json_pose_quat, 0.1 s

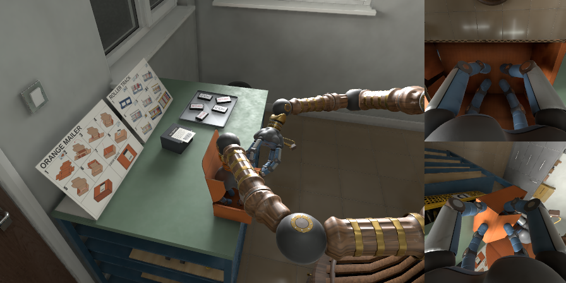R 649 -125 890, 21 80 -56, 49 41 77, 62, tips 0 -39 179, 40 0 179, 2 42 180, -39 0 179. L 716 11 843, -13 1 -99, -68 73 9, 36, tips 0 28 179, 28 0 179, 0 -27 178, -28 -1 178. Base. Camera 616 713 1783, 20 -72 -67, -97 -25 -2
{"right": {"position": [0.649, -0.125, 0.890], "rotation": [0.027, -0.279, -0.839, -0.467], "gripper": 0.062, "thumb": [0.000, -0.039, 0.179], "index": [0.040, 0.000, 0.179], "middle": [0.002, 0.042, 0.180], "ring": [-0.039, 0.000, 0.179]}, "left": {"position": [0.716, 0.011, 0.843], "rotation": [0.059, 0.368, -0.928, -0.026], "gripper": 0.036, "thumb": [0.000, 0.028, 0.179], "index": [0.028, 0.000, 0.179], "middle": [0.000, -0.027, 0.178], "ring": [-0.028, -0.001, 0.178]}, "base": [0.000, 0.000, 0.000]}

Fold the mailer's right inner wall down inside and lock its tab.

{"right": {"position": [0.652, -0.126, 0.878], "rotation": [0.022, -0.258, -0.834, -0.488], "gripper": 0.048, "middle": [-0.001, 0.038, 0.179], "ring": [-0.040, 0.000, 0.179]}, "left": {"position": [0.712, 0.012, 0.829], "rotation": [0.077, 0.368, -0.926, -0.032], "gripper": 0.041, "middle": [-0.005, -0.033, 0.181], "ring": [-0.034, 0.002, 0.182]}}
